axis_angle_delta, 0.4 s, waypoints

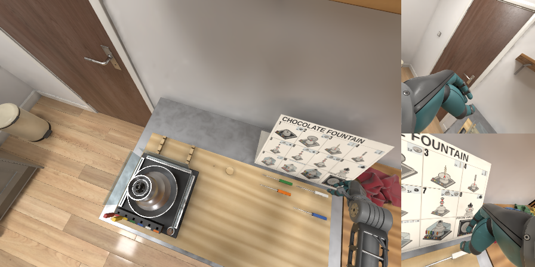R 269 -560 122, 12 10 -99, 53 -85 -2, 14, tips 15 26 125, 15 67 126, 6 44 74, -10 40 66. L 158 490 467, 53 -77 -34, -82 -57 0, 14, tips 15 -32 124, 21 -61 125, 4 -61 125, -13 -61 122. Base. Head 0 68. Camera 217 0 869, 37 0 -93, 0 -100 0

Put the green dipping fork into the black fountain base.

right position: 2.0 5.8 -3.4; rotation: 0.43 -0.48 0.77 26.4; thumb: 0.0 0.0 0.0; index: 0.0 -0.1 0.0; middle: 0.0 0.0 0.0; ring: 0.0 0.0 -0.1
left position: 0.0 0.0 0.0; gripper: 1.4; thumb: 0.0 0.0 0.0; index: 0.0 0.0 0.0
base: 0.0 0.0 0.0
